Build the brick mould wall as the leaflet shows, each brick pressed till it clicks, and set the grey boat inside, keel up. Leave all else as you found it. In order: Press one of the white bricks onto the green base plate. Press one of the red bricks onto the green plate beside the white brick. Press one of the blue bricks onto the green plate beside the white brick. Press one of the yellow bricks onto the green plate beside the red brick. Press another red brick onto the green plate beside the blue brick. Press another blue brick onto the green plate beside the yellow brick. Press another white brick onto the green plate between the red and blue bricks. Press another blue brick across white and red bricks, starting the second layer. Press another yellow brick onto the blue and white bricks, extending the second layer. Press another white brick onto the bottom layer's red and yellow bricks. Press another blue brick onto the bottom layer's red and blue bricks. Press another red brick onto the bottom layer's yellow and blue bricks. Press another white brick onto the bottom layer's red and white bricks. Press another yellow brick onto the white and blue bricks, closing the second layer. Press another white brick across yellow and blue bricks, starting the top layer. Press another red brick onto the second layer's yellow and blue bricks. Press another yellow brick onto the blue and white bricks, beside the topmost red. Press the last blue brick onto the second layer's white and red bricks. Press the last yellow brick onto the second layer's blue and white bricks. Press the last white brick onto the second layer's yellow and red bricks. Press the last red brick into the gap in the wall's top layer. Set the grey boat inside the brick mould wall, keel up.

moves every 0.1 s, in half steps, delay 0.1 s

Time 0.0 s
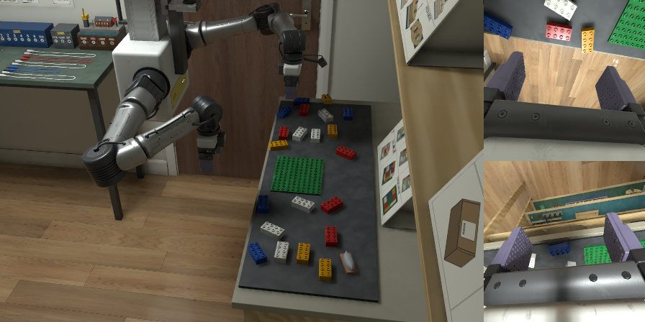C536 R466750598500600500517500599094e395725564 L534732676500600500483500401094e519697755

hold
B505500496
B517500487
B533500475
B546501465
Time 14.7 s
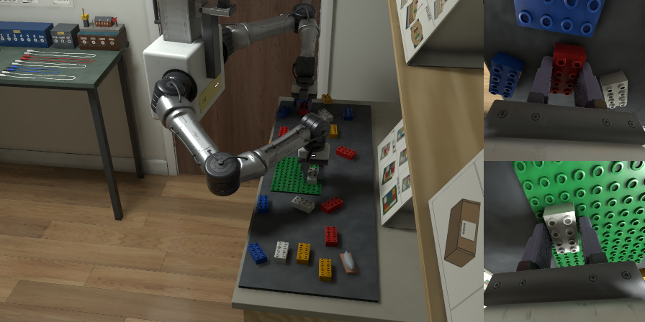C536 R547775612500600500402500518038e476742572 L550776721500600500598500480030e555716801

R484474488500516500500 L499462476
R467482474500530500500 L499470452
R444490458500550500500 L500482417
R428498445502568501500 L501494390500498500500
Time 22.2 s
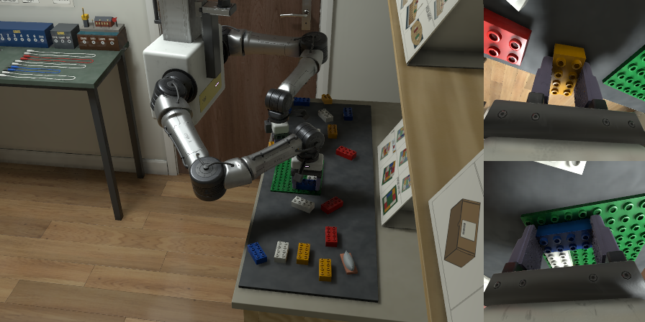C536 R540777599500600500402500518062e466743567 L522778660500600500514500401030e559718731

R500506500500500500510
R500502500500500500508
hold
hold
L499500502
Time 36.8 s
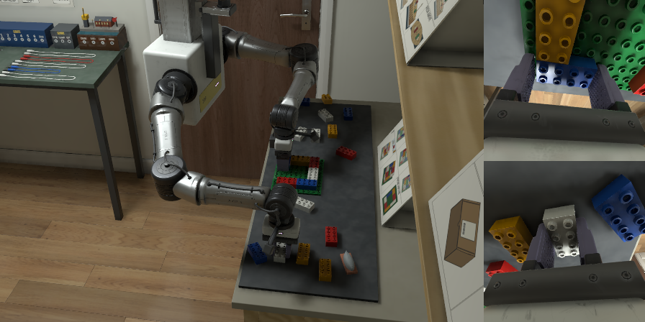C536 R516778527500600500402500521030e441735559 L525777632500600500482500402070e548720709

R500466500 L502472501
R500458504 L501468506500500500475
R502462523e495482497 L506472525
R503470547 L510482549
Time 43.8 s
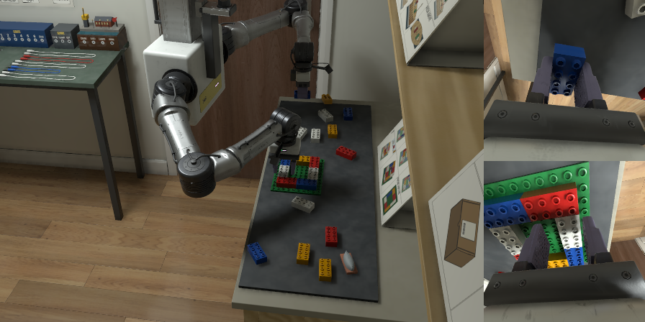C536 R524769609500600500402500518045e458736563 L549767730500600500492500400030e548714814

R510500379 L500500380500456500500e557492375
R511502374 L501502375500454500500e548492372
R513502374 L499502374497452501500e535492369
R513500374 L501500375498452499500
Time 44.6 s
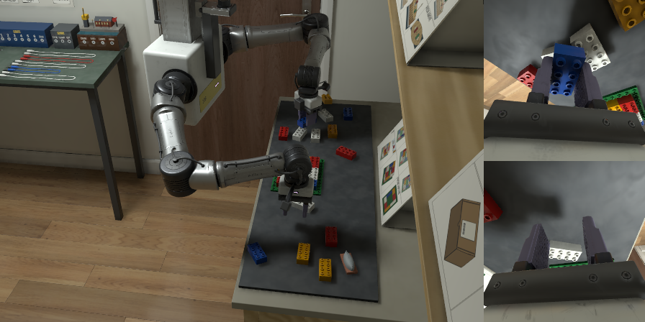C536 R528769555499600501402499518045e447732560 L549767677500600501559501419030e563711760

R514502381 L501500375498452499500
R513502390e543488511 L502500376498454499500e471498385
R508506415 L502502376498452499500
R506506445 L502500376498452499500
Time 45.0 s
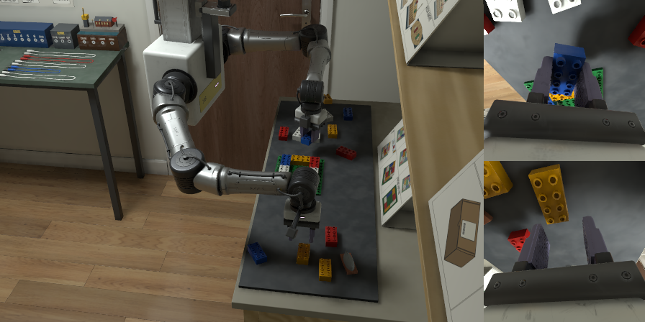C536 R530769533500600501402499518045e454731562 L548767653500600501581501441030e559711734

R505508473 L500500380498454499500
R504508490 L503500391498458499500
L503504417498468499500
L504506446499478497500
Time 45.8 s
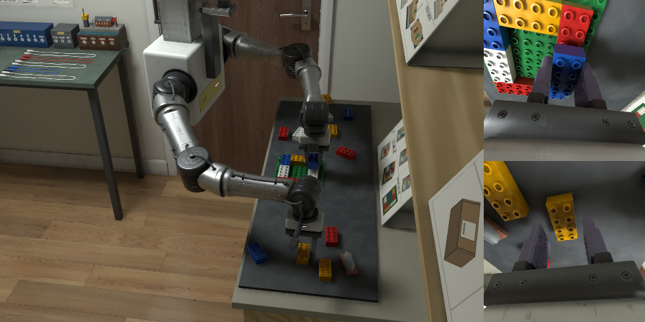C536 R531771525500600500402500518045e459730563 L548768620500600500598500482030e541715701

hold
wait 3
L503500499
hold
L500500500
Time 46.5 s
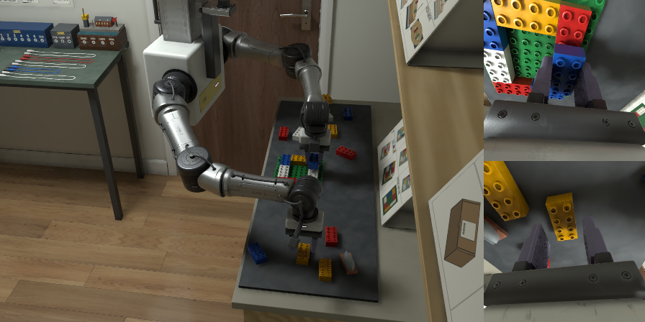C536 R531771525500600500402500518045e459730563 L548768620500600500598500482030e541716701

hold
hold
R500514500 L500508500
R500526500 L500516500500502500500
R500532500 L500518500
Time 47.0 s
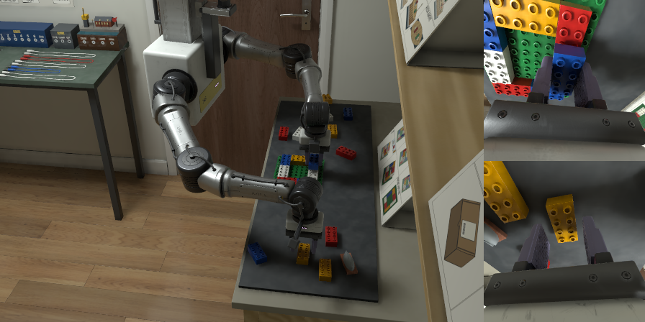C536 R531773525500600500402500518045e459731563 L548769620500600500598500482030e541716701

R500528500500500500476 L500516500
R500520500 L500518500
R500510500 L500522500
R500506500 L500528500
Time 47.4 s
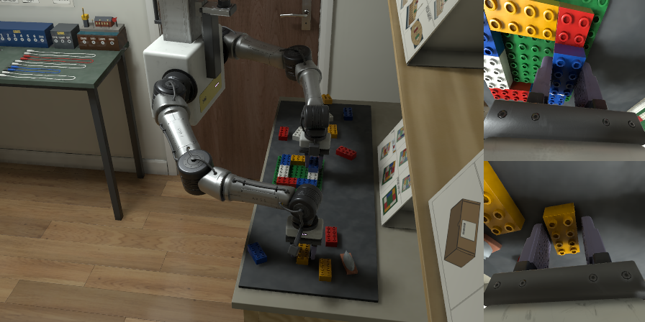C536 R531778525500600500402500518038e459733563 L548771620500600500598500481030e541718701

L500532500
L499528502
hold
hold
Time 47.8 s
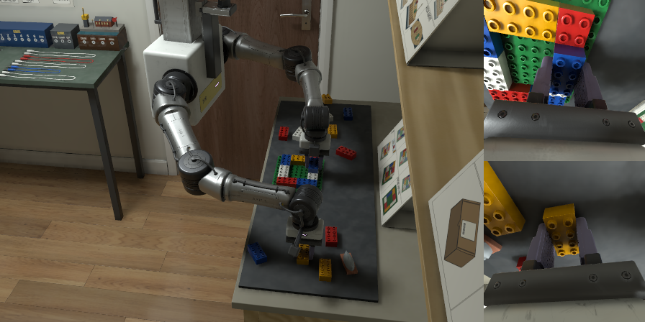C536 R532778525500600500402500518030e459733563 L548772620500600500598500482030e541718701

hold
L499516502
L499506502500500500510
L499504502500500500508
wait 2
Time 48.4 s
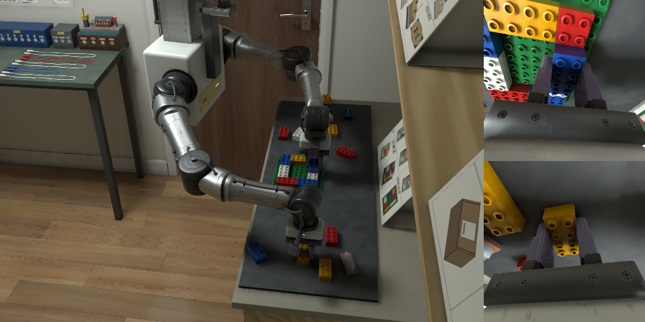C536 R532778525500600500402500518030e459734563 L548772620500600500598500482030e541718701

hold
L500500500
R497500501 L500498500
R497492501 L500490500
R499478502 L500482500
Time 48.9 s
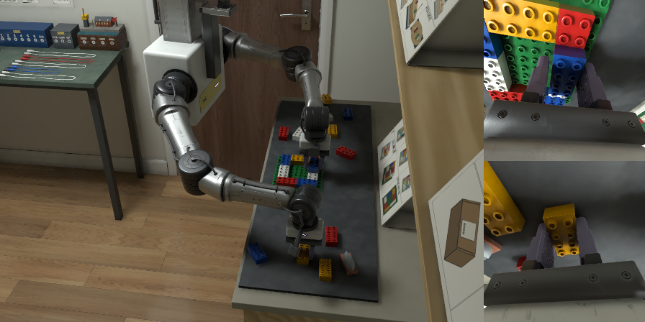C536 R531778525500600500402500518030e459733563 L548772620500600500598500482038e541718701

R502458501 L502472501
R502446504 L501466506500502500539
R504446524 L504472524500508500500
R509452550 L511482547500516500500
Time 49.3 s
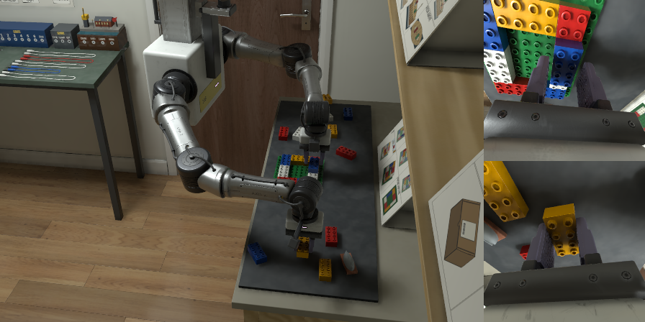C536 R531770525500600500402500518030e459731563 L548767620500600500598500481038e541715702

R516468583 L521494579500524500500
R519486609e486496496 L527498604500532500500
R522496623 L530500621500538500500
R522500627 L530500625502540501500
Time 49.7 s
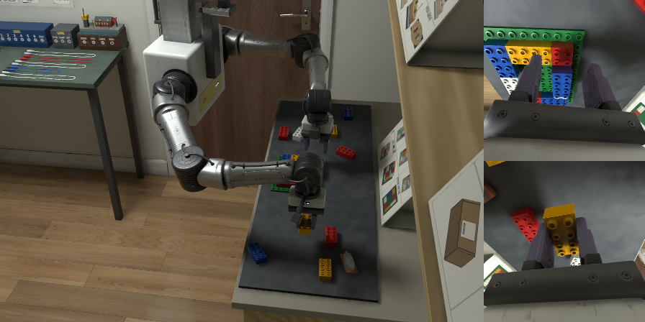C536 R534763542500600499402500518030e456729562 L552764636500600500593500464059e552712718

R524502631 L532502626502540501500
R521502632 L532502626502540501500
R523500633 L530502628502542501500
R522502630 L532500626502542501500
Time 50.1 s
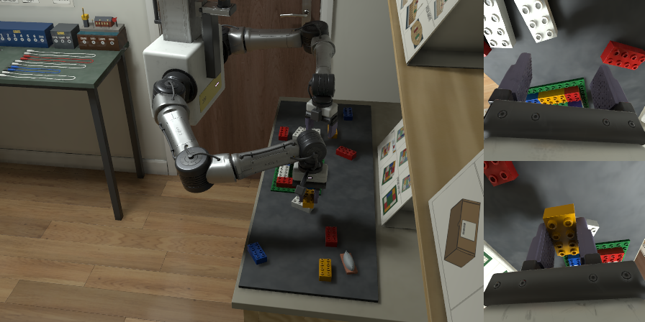C536 R539762569500600499402500518030e459731563 L559764663500600499579499438077e562711744

R523504625e549506519 L532500626502540501500e503496623
R522504615 L532502626502540501500
R516506588 L529508620502538501500
R510510559 L527516611500536500500
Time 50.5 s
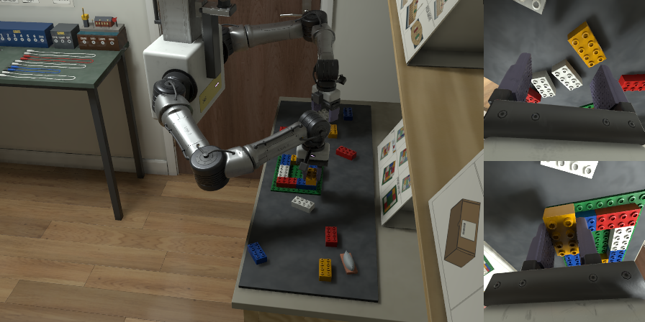C536 R544763596500600499402500518030e469733567 L566764690500600500556500417077e563711771

R504510528 L519524583500526500500
R501508510 L513526555502516501500
L507522526502508501500
R501502498 L505516508
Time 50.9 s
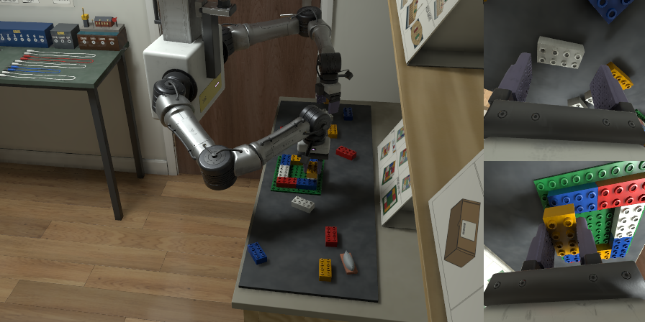C536 R545765604500600500402500518030e473734569 L571769709500600500538500408077e560715789

L502510501
hold
hold
hold
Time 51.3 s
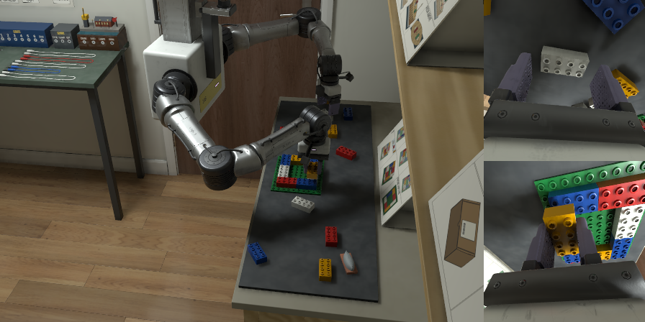C536 R546765604500600500402500518030e473734569 L571771710500600500537500407077e559716790

R498510499 L499514497
R498520499 L499526497
R498526499 L500532500500502500500
R501522503 L501526503501502498476
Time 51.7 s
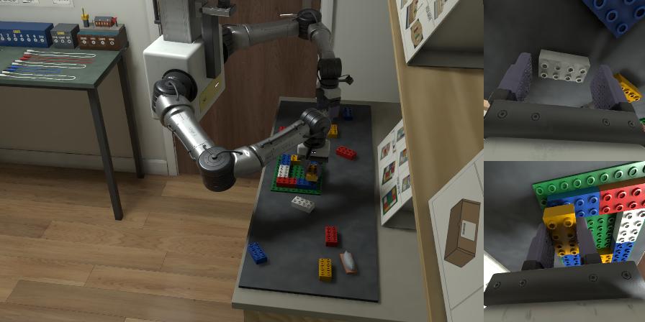C536 R545768604500600500402500518030e473735569 L571775710500600500537500407077e560717790

R501516503 L500520500500500500500e501504498
R500512500 L498512499e500496500
R501514498 Le500498500
R500520500
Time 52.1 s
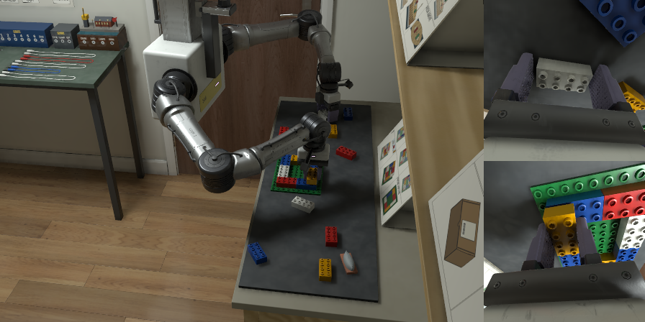C536 R545771604500600500402500518030e472737569 L571779710500600500537500407069e560718789

R500526500
R500532500 L502502501
hold
hold
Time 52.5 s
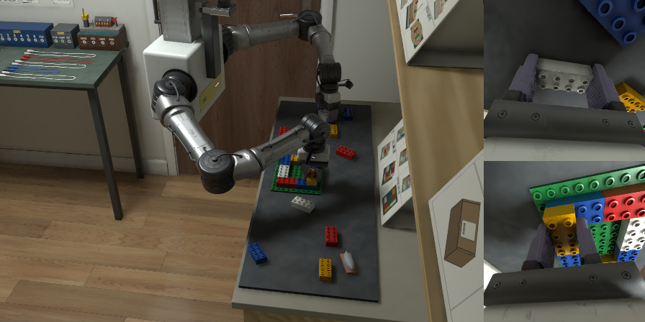C536 R546772604500600500402500518030e472738569 L571778709500600500537500407062e560719789

L499500502
hold
R500526500
R500516500
R500504500500500500510
R500502500500500500508
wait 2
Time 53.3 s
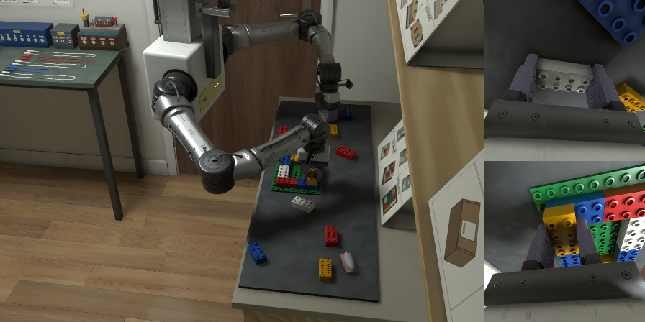C536 R546772604500600500402500518033e472738569 L571778710500600500537500407062e560719789

R500498500 L500498500
R500490500 L500488500
R500482500 L500476500
R500472500 L500460500
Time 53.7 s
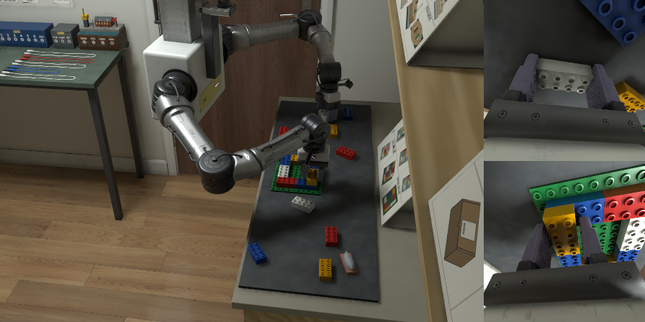C536 R545771604500600500402500518038e472737569 L571777710500600500537500407062e560718790

R498468496500498500507 L499448494500498500500
R487474480500496500500 L494446475500490500500
R474484458500492500500 L486454451500482500500
R459492429500486500500 L475468420500470500500
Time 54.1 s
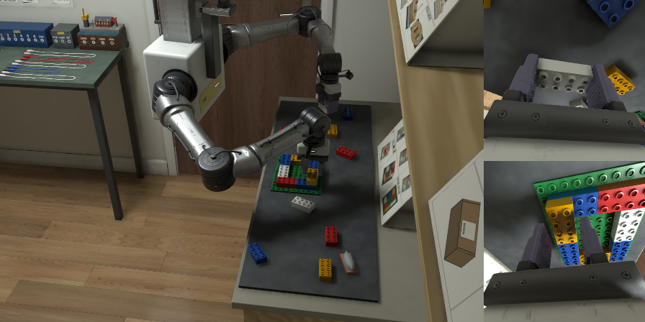C536 R544765603500600500401500517044e471735568 L571767708500600500540500408062e560713788

R449498409500480500500e423484468 L466484396500462500500e516480399
R440500396500478500500 L463494382500456500500
R438500392500478500500 L462498377498454499500
R437500394500478500500 L460502376498454499500
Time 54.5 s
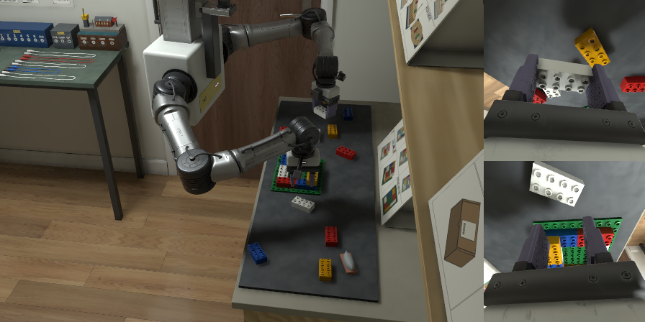C536 R534764584500600500400500503045e456732562 L564762687500600501563501422062e563709768

R437500394500478500500 L462502377500452500500
R438500392500478500500 L462500377500452500500
R438500392498476499500 L462500377498454499500
R437500394498476499500 L465502383498456499500
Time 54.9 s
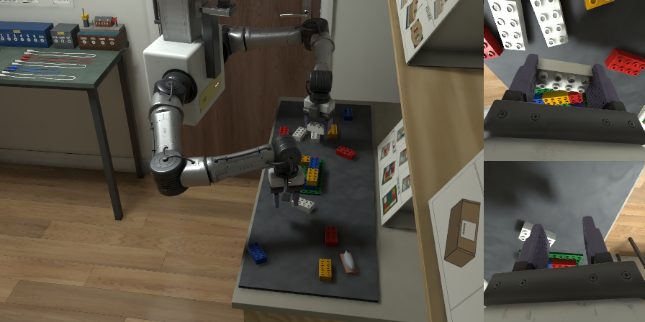C536 R520764561500600501401500487045e439730559 L555763660500600501586501449062e561709741

R437502394499478502500 L468504393498458499500
R440508396500478500500 L474508417498468499500
R446516405500480500500 L483510444498478499500
R458524431498484499500 L494510475
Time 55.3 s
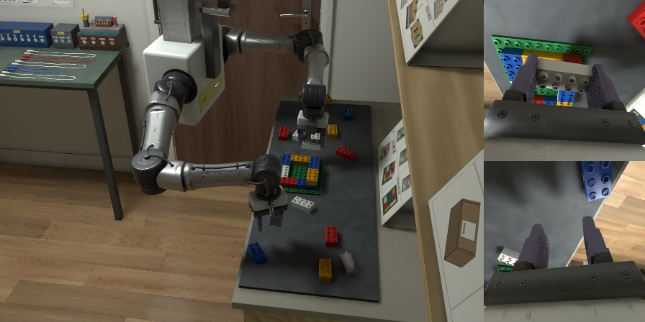C536 R506765538500600501405500470045e427728558 L548763637500600500597500477062e552711719

R474526455498490499500 L500508493
R486524477 L502504501500500500500
R495518492499498502500 L502502501
hold
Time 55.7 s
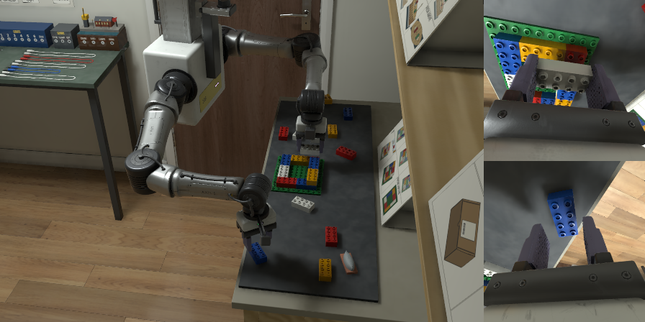C536 R499770527500600500408501462045e424728558 L547765634500600500598500481062e551712715

R502502501
hold
hold
R502514501 L500510500
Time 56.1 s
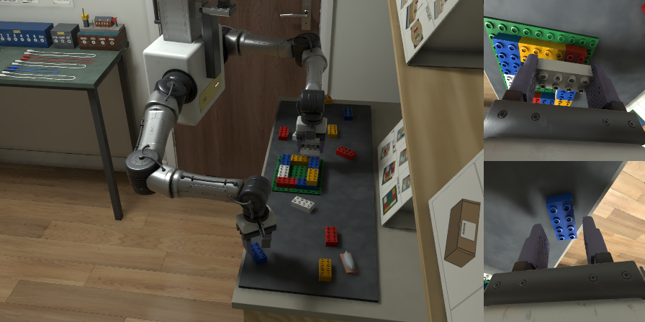C536 R499771527500600500408500461045e424728558 L547765634500600500598500481062e551712715

R502528501 L500522500
R500532500e497498501 L500528500
R500526500500500500476 L499524497
R500518500 L499516497
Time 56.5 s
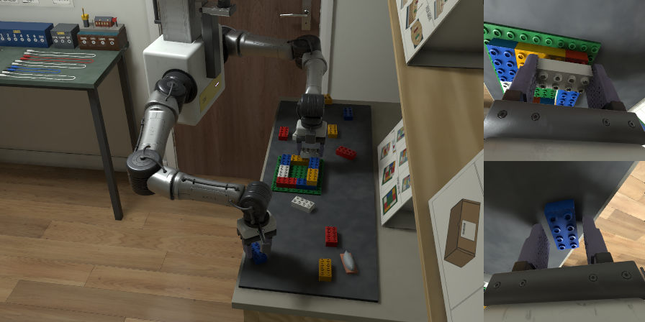C536 R499776527500600500408500461045e424729558 L547770634500600500598500481062e551714715

R500514500 L500512500
L502514501
L500520500
L500526500
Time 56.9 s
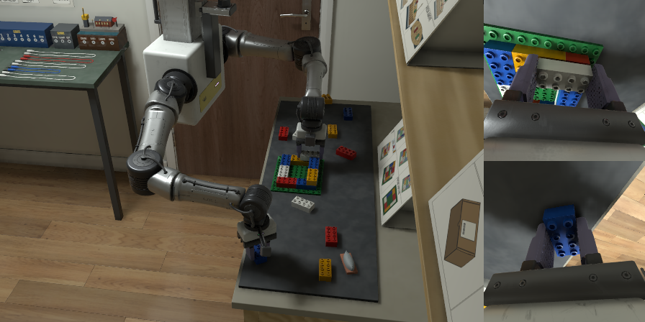C536 R500778527500600500408500461031e424729558 L547771634500600500598500482062e551715715

L500532500
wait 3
R497500501
R496500500
hold
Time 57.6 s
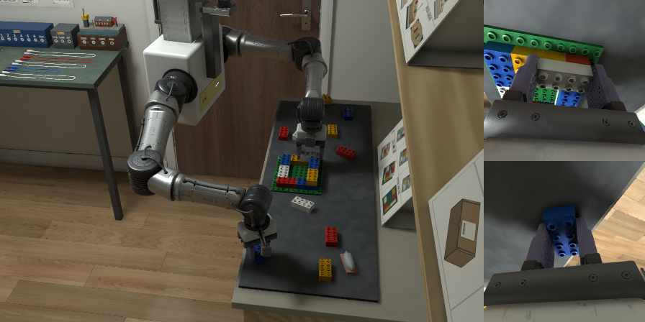C536 R500778527500600500408500461030e424729558 L547772634500600500598500482062e551716715

hold
R497500501
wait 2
L500516500
L499506502501500498510
L499504502501500498508
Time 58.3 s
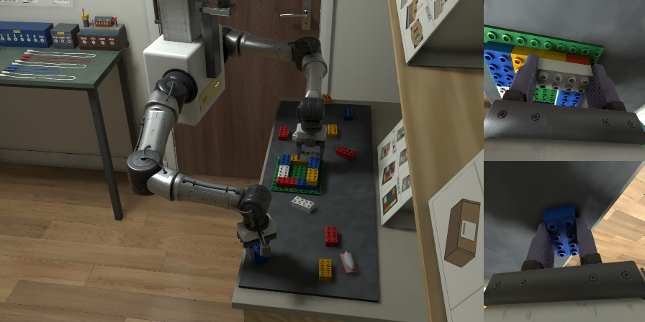C536 R499778527500600500408500461030e424729558 L547772634500600500598500482062e551716715

hold
hold
hold
L500500500
R500498500 L503498499500500500500
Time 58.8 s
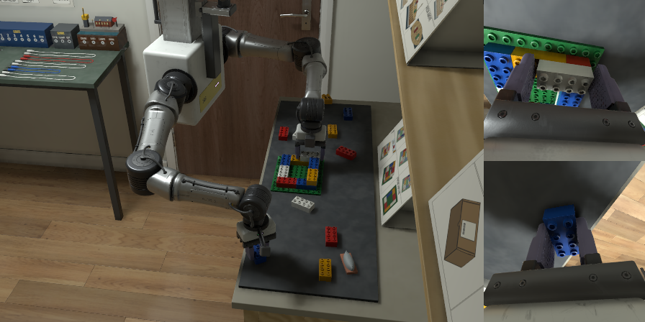C536 R499778527500600500408500461030e424729558 L547773634500600500598500482070e551716715

R500490500 L503490499
R500476500 L500482500
R502460501 L499472502
R502448504500504500500 L497466505500500500468e500472507
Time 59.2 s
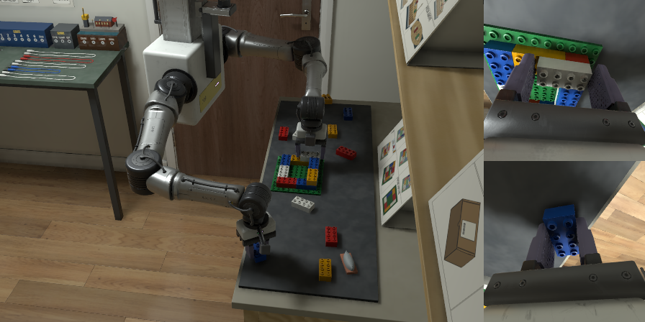C536 R499776527500600500408500461030e424728558 L547770634500600500598500482070e551715715

R509448520500518500500 L492472521
R518452539500532500500 L482482543
R530468569500552500500 L469492572
R539484588500570500500 L458498597500498500500
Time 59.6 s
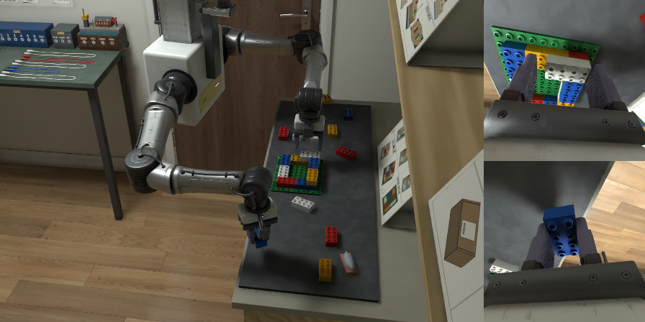C536 R501765531500600500404500474030e424727558 L545765639500600500598500482061e553710720

R543498600502580501500 L451502611
R545500604503586499500e533504500 L449502615502498501500
R545500604503586499500e542504501 L452508609
R545500604500586500500e548508502 L455516602501498503500
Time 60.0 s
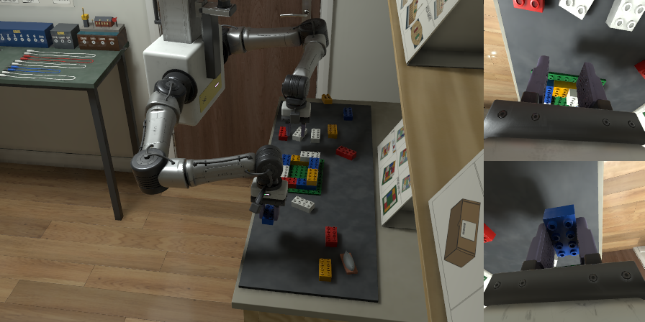C536 R510763552500600500405500530030e429728558 L535764661501600500599499483038e559706738

R545502604500586500500e554510504 L464524579
R547500605502586501500 L476526553
R545500604502588501500 L488522526
R545500604500586500500 L497516508
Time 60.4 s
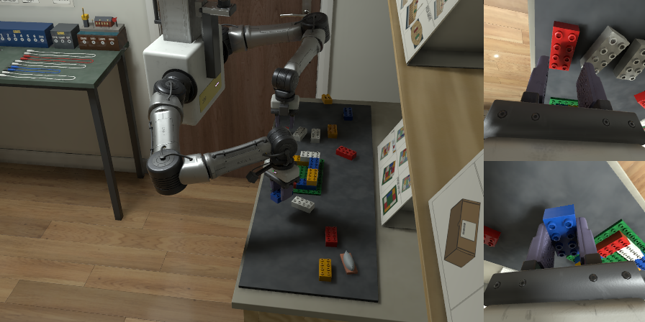C536 R520763574500600500442500581030e441729559 L528769678500600500599500484038e562707751

R543502600501582498500
R541504592501576498500 L500504500
R532508570502560501500
R521510546502540501500
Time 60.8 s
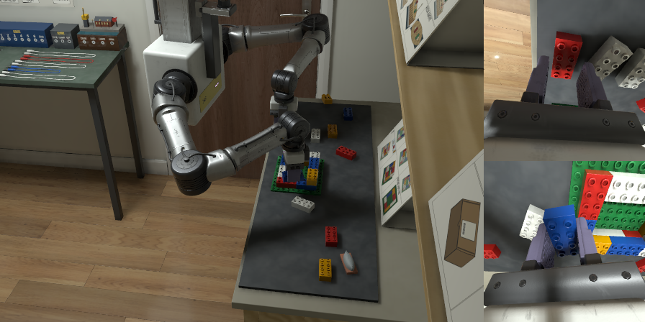C536 R530763596500600500499500600030e457733562 L527771679500600500599500484038e562708752

R508510521500520500500
R503508507
hold
hold
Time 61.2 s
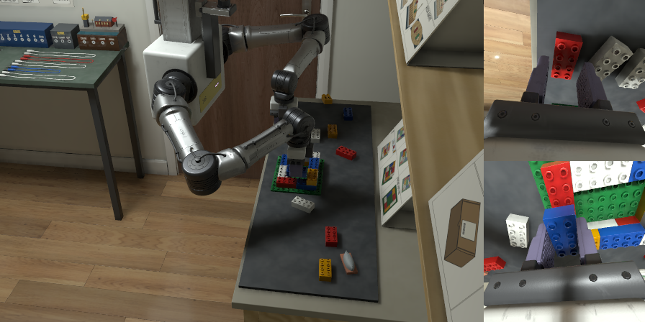C536 R533765602500600500518500598030e462735564 L527771679500600500599500484038e562708751

R500500500
hold
R498502499 L500502500
R497512501 L500514500
R496522502500502500500 L500528500
R496526502 L500532500
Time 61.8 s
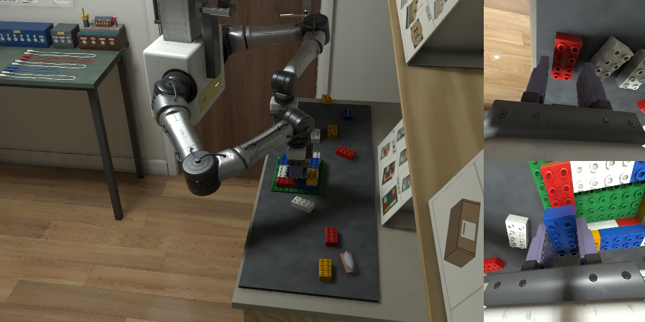C536 R533766602500600500518500598030e462735564 L528772679500600500599500484038e562709751

R500524500 L502526501501498498483
R503516499 L502518501
R502510501 L501512498500500500500
R500514500 L500506500
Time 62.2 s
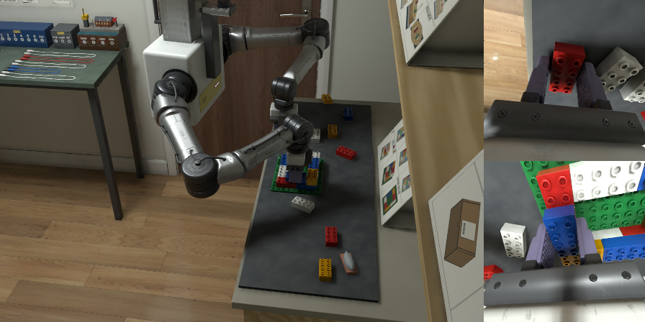C536 R532771602500600500519500598030e461737564 L528778679500600501599500485038e563713751

R500522500 L500502500
R497526501e494504498
R497532501e494506498
hold
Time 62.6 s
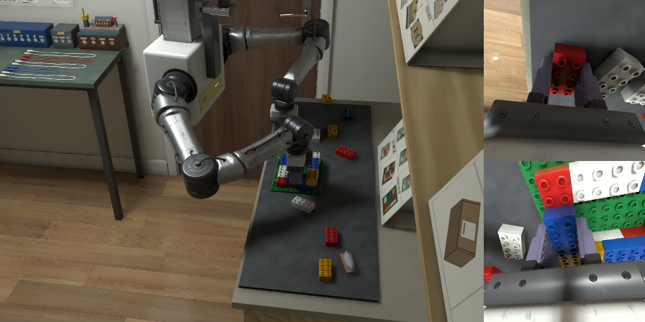C536 R533772602500600500518500598030e461737564 L528778679500600500599500484030e563713750

hold
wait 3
L498500503
L495500504
hold
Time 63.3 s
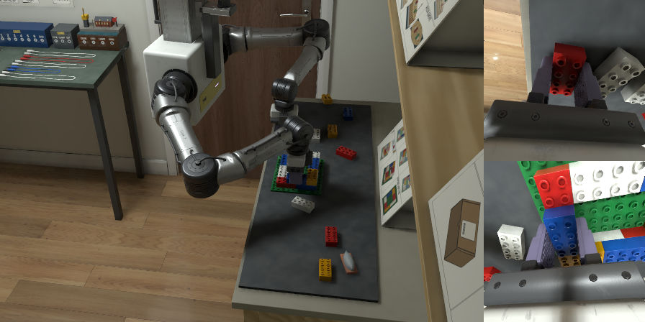C536 R533772602500600500518500598030e461737564 L528778679500600500599500484030e563713750

hold
hold
R497516501
R497504501500500500510
R497502501500500500508
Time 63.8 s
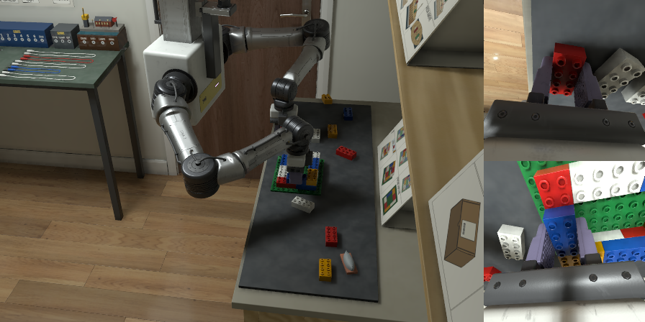C536 R533772602500600500518500598030e461737564 L527778679500600500599500484030e563713750

hold
hold
R500498500
R501490498 L502490501
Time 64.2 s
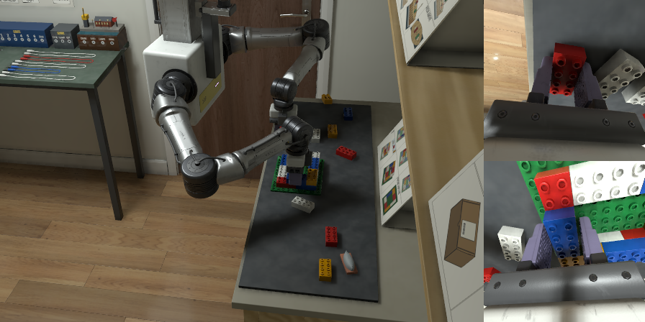C536 R532772602500600500518500598038e461737564 L527778679500600500599500484030e563713750

R500482500 L500476500
R500472500 L500460500
R502466497500496500539 L500450496500504500500
R503472488500484500500 L502448482500518500500
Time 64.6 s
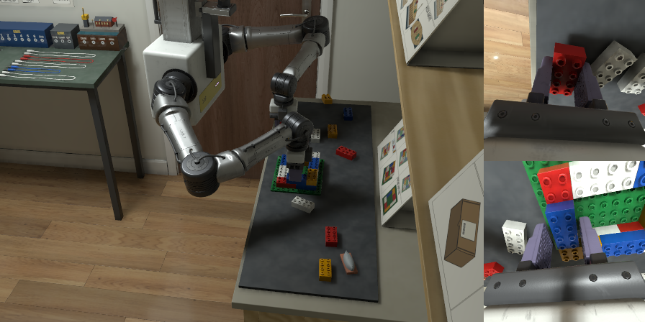C536 R532767602501600500518500598038e461736564 L527772680500600500599500484030e563710751

R503484476500468500500 L502452466500534500500
R503492457500448500500 L504468446500556500500
R505498444500432500500 L505484428500576500500
R505500439500422500500 L506496416500586500500e485504429
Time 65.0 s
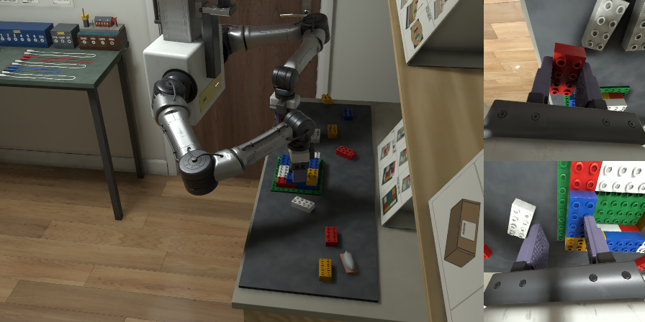C536 R533764596500600500488500599053e460734563 L528763671500600500588500453030e561706746

R506502438498418499500 L507498414500590500500e482508427
R506508438498420499500 L508500413500592500500
R505516444500426500500e490494496 L507502414498590499500
R503522457500442500500e492498497 L507502417498588499500
